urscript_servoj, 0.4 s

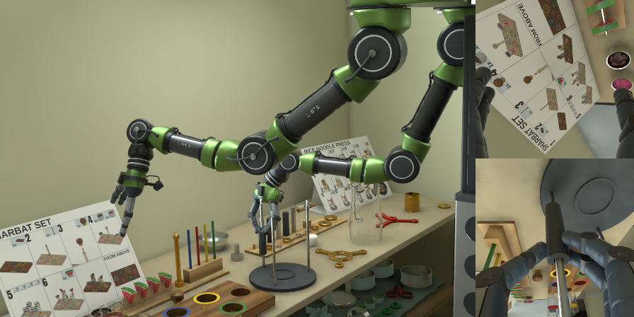R joints -24 18 79 10 -54 -159, 586 77 143, -10 39 -91, -99 -15 4, 14, tips 0 -15 145, 12 16 146, -12 16 146. L joints 20 45 58 -27 -101 -46, 728 506 275, 47 14 -87, -80 49 -35, 126, tips 0 75 145, 12 -74 147, -12 -74 147. Torso joints 752. Base. Camera -623 1448 744, 67 -71 -20, -73 -68 -5
servoj([-0.4107, 0.3123, 1.3742, 0.1745, -0.9436, -2.7687]) # right
rq_move(227) # right
set_thumb([0.000, -0.015, 0.145]) # right
set_index([0.012, 0.016, 0.146]) # right
set_middle([-0.012, 0.016, 0.146]) # right
servoj([0.3509, 0.7879, 1.0109, -0.4766, -1.7707, -0.8106]) # left
rq_move(0) # left
set_thumb([0.000, 0.075, 0.145]) # left
set_index([0.012, -0.074, 0.147]) # left
set_middle([-0.012, -0.074, 0.147]) # left
set_torso([0.752])
set_base([0.000, 0.000, 0.0000])

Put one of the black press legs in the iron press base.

servoj([-0.4085, 0.3166, 1.2412, 0.2023, -0.8113, -2.8032]) # right
rq_move(255) # right
set_thumb([0.000, -0.006, 0.142]) # right
set_index([0.012, 0.008, 0.143]) # right
set_middle([-0.012, 0.007, 0.142]) # right
servoj([0.3510, 0.7873, 1.0121, -0.4766, -1.7711, -0.8110]) # left
set_base([0.000, 0.000, 0.0003])
